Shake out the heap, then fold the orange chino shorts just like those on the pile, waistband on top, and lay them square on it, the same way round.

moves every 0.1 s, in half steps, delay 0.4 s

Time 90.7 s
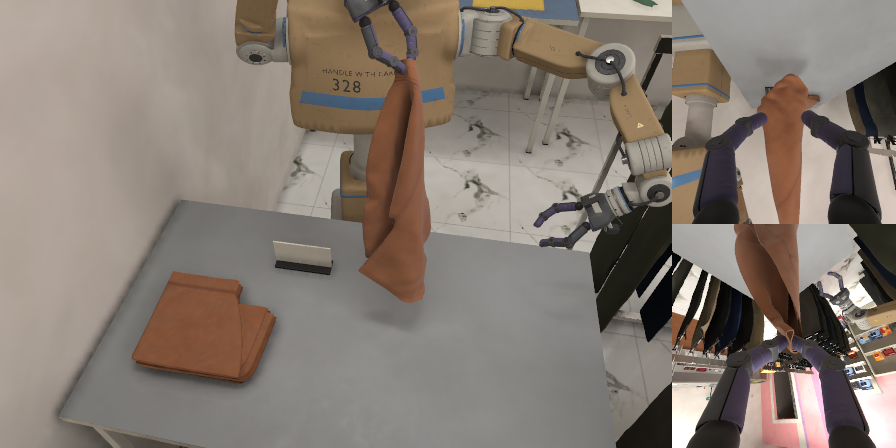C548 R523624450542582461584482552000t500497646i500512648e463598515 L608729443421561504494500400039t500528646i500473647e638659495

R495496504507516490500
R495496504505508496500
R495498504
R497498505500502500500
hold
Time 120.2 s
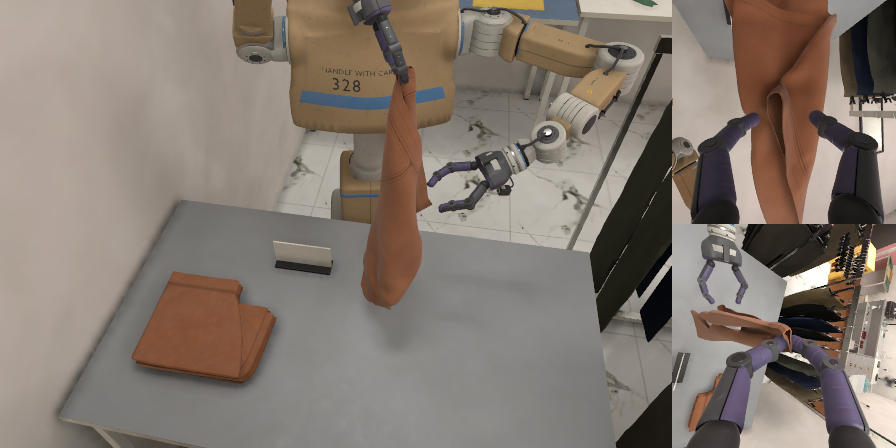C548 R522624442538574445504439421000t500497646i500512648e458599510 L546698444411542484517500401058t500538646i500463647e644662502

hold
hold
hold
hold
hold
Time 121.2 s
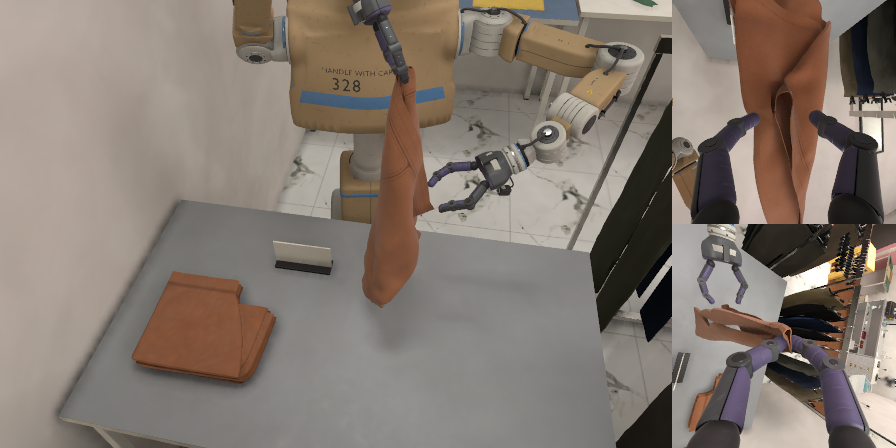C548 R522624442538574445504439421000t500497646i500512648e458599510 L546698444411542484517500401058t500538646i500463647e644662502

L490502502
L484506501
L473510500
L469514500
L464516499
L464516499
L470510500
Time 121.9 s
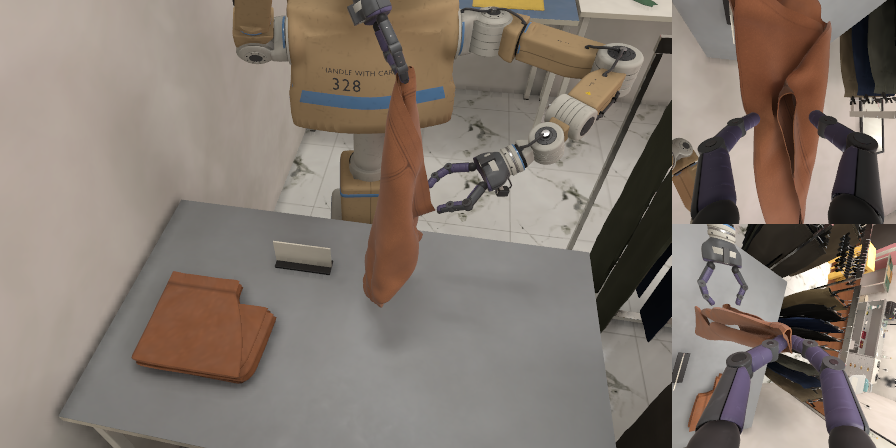C548 R523624442538574445504439421000t500497646i500512648e458599510 L545699444411542484517500401058t500538646i500463647e643663501

L478508502
L487502502
hold
hold
hold
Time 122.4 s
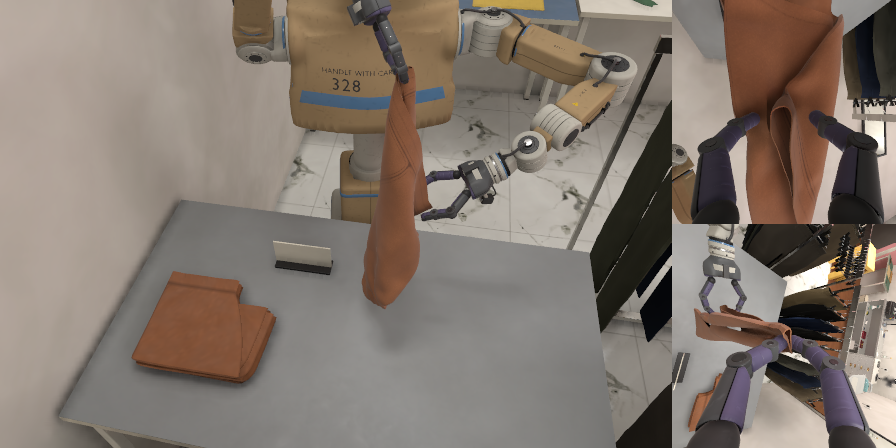C548 R522624442538574445504439421000t500497646i500512648e458599510 L537703443411542484517500401058t500538646i500463647e639665496

hold
hold
hold
hold
hold
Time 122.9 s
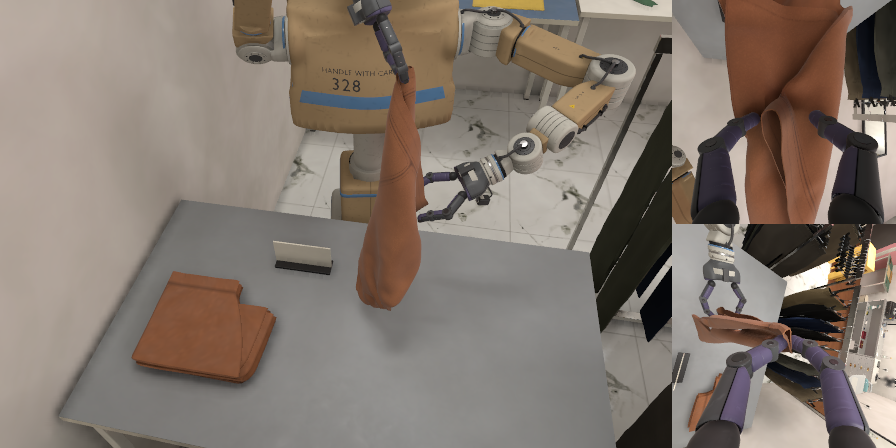C548 R523624442538574445504439421000t500497646i500512648e458599510 L536704443411542484517500401058t500538646i500463647e638666495

hold
hold
hold
hold
hold
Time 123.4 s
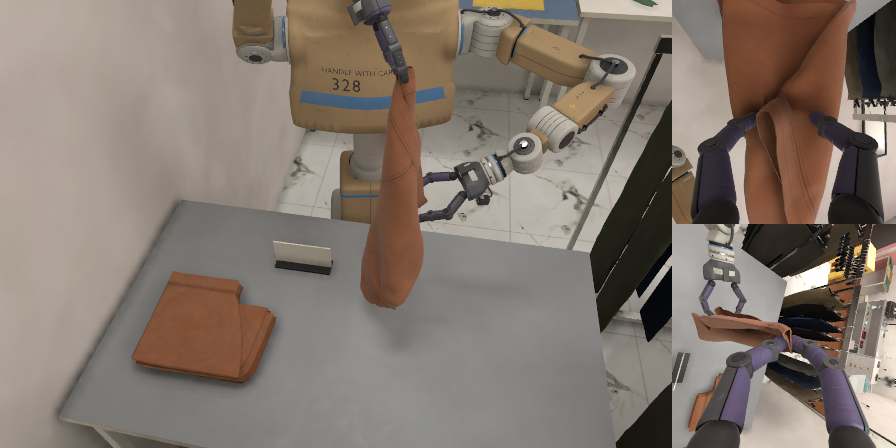C548 R522624442538574445504439421000t500497646i500512648e458599510 L536704443411542484517500401058t500538646i500463647e638666495

hold
hold
hold
hold
hold
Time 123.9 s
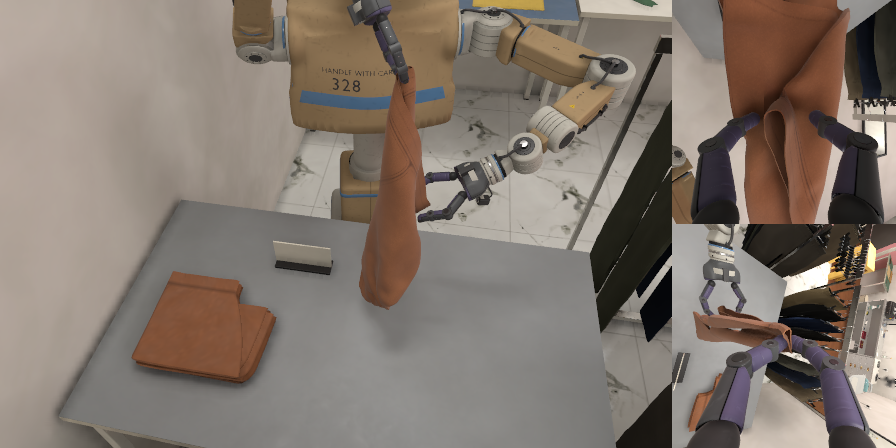C548 R522624442538574445504439421000t500497646i500512648e458599510 L536704443411542484517500401058t500538646i500463647e638666495

hold
hold
hold
hold
hold
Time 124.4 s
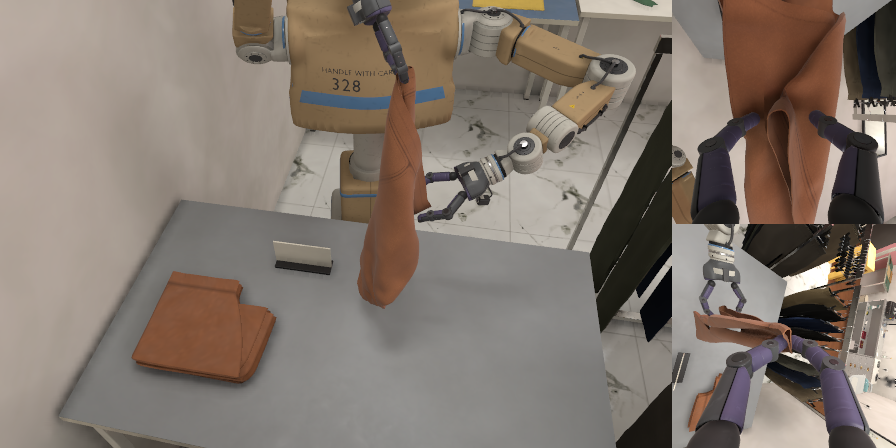C548 R522624442538574445504439421000t500497646i500512648e458599510 L536704443411542484517500401058t500538646i500463647e638666495

hold
hold
hold
hold
hold
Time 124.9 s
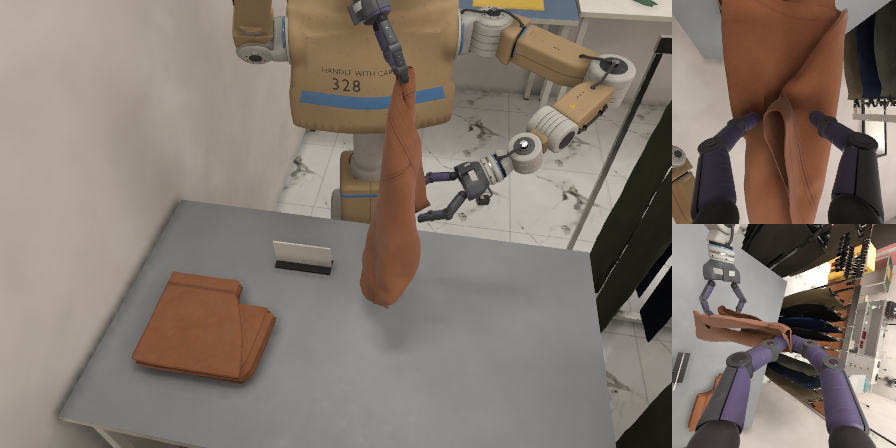C548 R522624442538574445504439421000t500497646i500512648e458599510 L536704443411542484517500401058t500538646i500463647e638666495

hold
hold
hold
hold
hold
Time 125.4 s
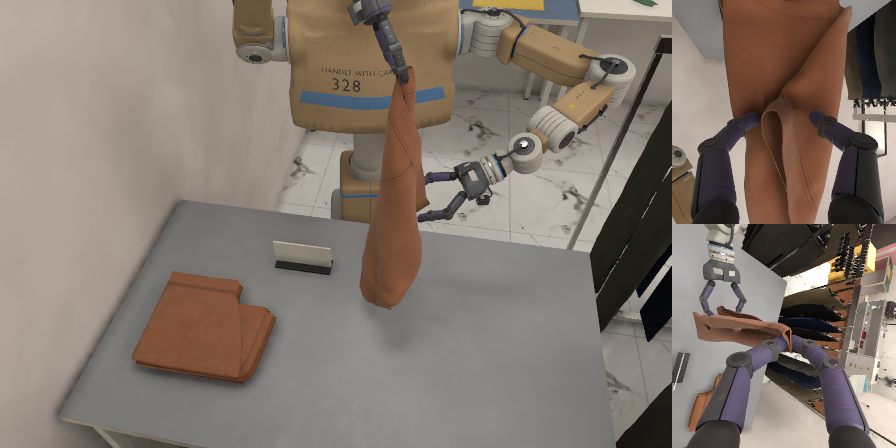C548 R522624442538574445504439421000t500497646i500512648e458599510 L536704443411542484517500401058t500538646i500463647e638666495

hold
hold
hold
hold
hold
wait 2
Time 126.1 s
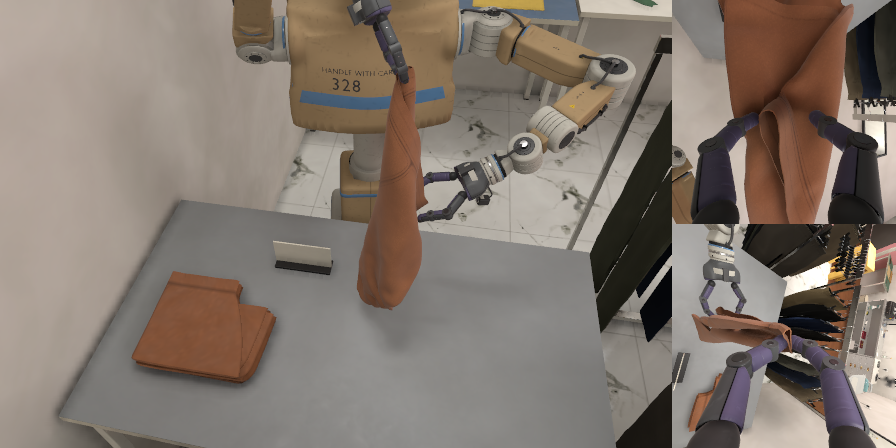C548 R522624442538574445504439421000t500497646i500512648e458599510 L536704443411542484517500401058t500538646i500463647e638666495

hold
hold
hold
hold
hold
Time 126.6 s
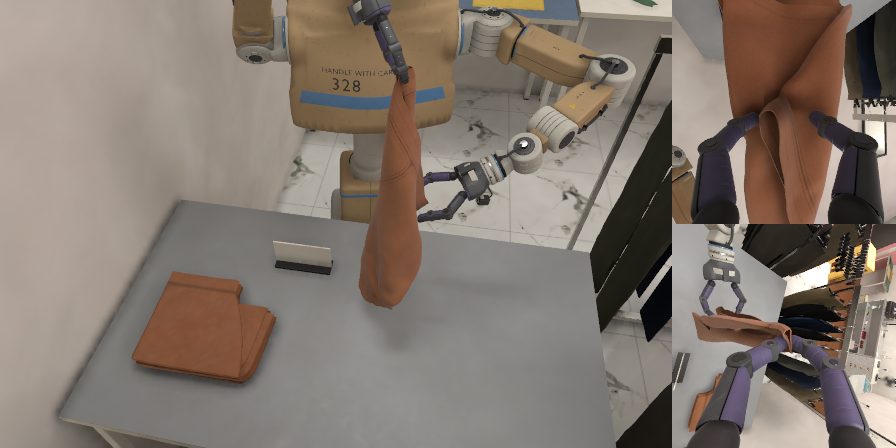C548 R522624442538574445504439421000t500497646i500512648e458599510 L536704443411542484517500401058t500538646i500463647e638666495

hold
hold
hold
hold
Lt500497500i500504500
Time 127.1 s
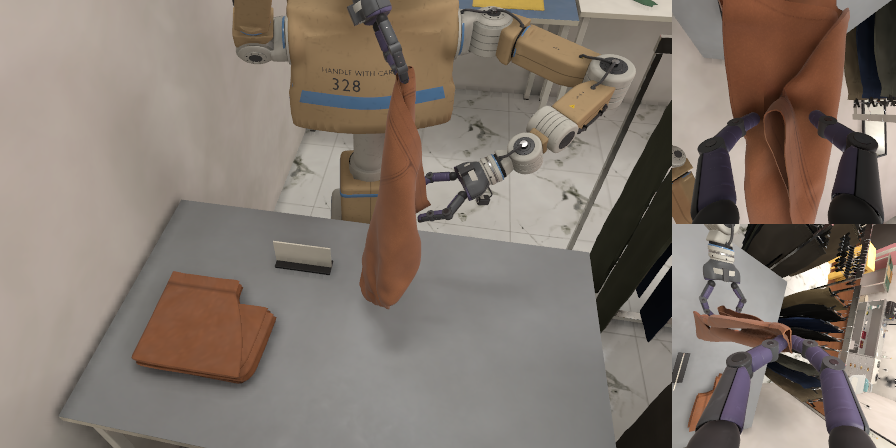C548 R522624442538574445504439421000t500497646i500512648e458599510 L536704443411542484517500401058t500538646i500463647e638666495

Lt500495500i500505500
Li500505500
Lt500495500i500505500
Lt500495500i500505500
Lt500495500i500505500
Lt500495500i500505500
Lt500495500i500505500
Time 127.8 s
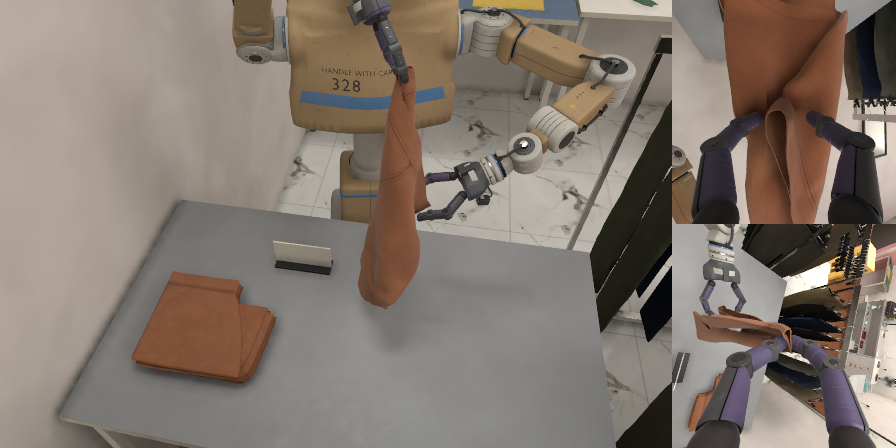C548 R522624442538574445504439421000t500497646i500512648e458599510 L536704443411542484517500401050t500534646i500467647e638666495

Lt500495500i500505500
Lt500495500i500505500
Lt500495500i500505500
Lt500495500i500505500
Lt500495500i500505500
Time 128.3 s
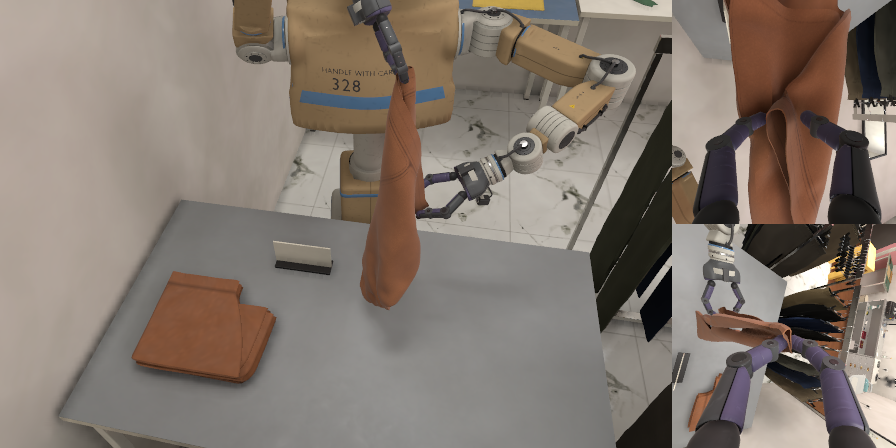C548 R522624442538574445504439421000t500497646i500512648e458599510 L536704443411542484517500401036t500527646i500474647e638666495

Lt500496500i500505500
Lt500496500i500505500
Lt500496500i500506500
Lt500496500i500506500
Lt500495500i500506500
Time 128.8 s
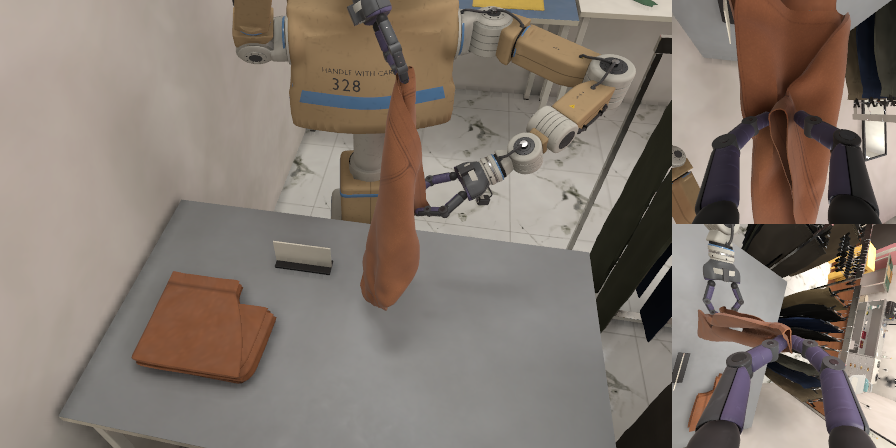C548 R522624442538574445504439421000t500497646i500512648e458599510 L536704443411542484517500401022t500519646i500480647e638666495

Lt500495500i500506500
Lt500495500i500506500
Lt500495500i500506499
Lt500495500i500507499
Lt500494500i500507499
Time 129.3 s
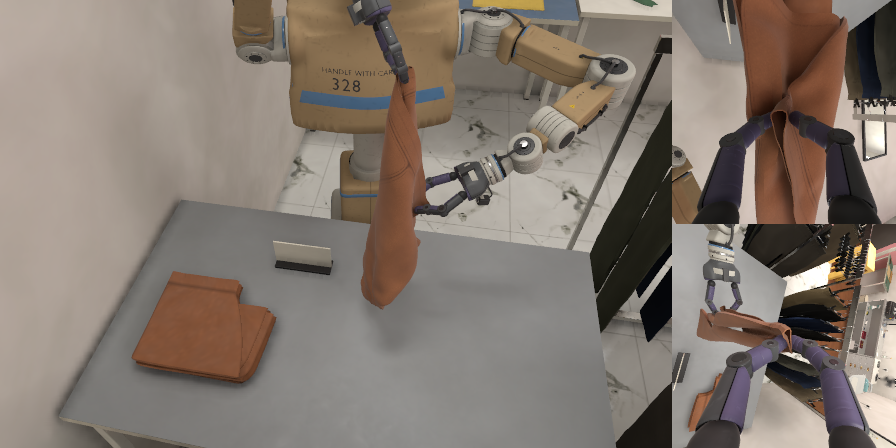C548 R522624442538574445504439421000t500497646i500512648e458599510 L536704443411542484517500401009t500513646i500488647e638666495

Lt500497499i500503499
Lt500488495i500517492
Lt500477488i500532481
Lt500469481i500543469
hold
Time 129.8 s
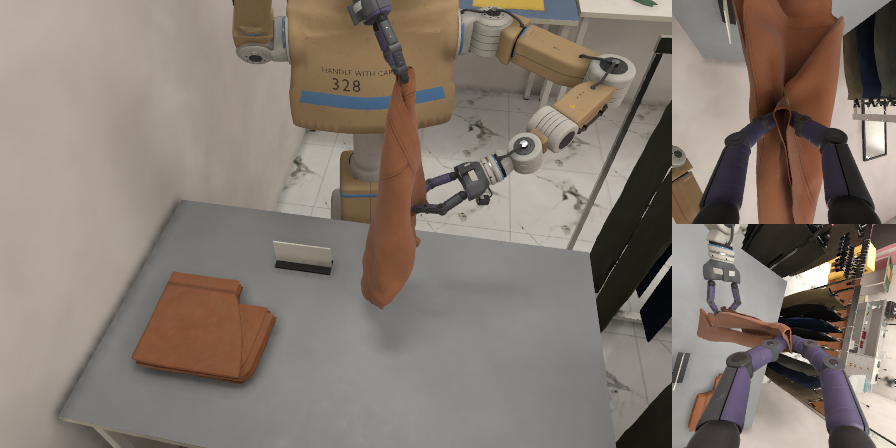C548 R522624442538574445504439421000t500497646i500512648e458599510 L536704443411542484517500401002t500509647i500491648e638666495

L497498505
hold
L497498505
hold
L495498504
